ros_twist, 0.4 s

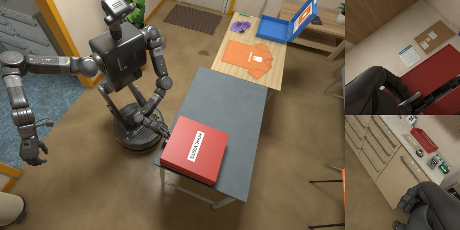R 274 -655 1061, 1 0 -100, 74 -67 0, 24, tips 15 27 124, 21 67 125, 4 66 125, -12 67 122, -28 69 109. L 523 -87 839, 85 24 -47, -45 -13 -88, 5, tips 15 -32 124, 24 -52 124, 5 -53 125, -10 -42 56, -22 -42 51. Base. Camera 892 -447 1949, -36 38 -85, 69 72 3

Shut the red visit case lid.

right_twist: {linear: {x: -0.003, y: 0.000, z: 0.001}, angular: {x: 0.00, y: 0.00, z: 0.00}}
right_gripper: {position: 0.024}
right_thumb: {thumb_x: 0.000, thumb_y: 0.000, thumb_z: 0.000}
right_index: {index_x: 0.000, index_y: 0.000, index_z: 0.000}
right_middle: {middle_x: 0.000, middle_y: 0.000, middle_z: 0.000}
right_ring: {ring_x: 0.000, ring_y: 0.000, ring_z: 0.000}
right_little: {little_x: 0.000, little_y: 0.000, little_z: 0.000}
left_twist: {linear: {x: -0.006, y: 0.000, z: -0.036}, angular: {x: 0.01, y: -0.04, z: 0.00}}
left_gripper: {position: 0.000}
left_thumb: {thumb_x: 0.000, thumb_y: 0.000, thumb_z: 0.000}
left_index: {index_x: 0.000, index_y: 0.000, index_z: 0.000}
left_middle: {middle_x: 0.000, middle_y: 0.000, middle_z: 0.000}
left_ring: {ring_x: 0.001, ring_y: -0.003, ring_z: -0.002}
left_little: {little_x: 0.000, little_y: 0.000, little_z: 0.000}
cmd_vel: {linear: {x: 0.000, y: 0.000}, angular: {z: 0.000}}
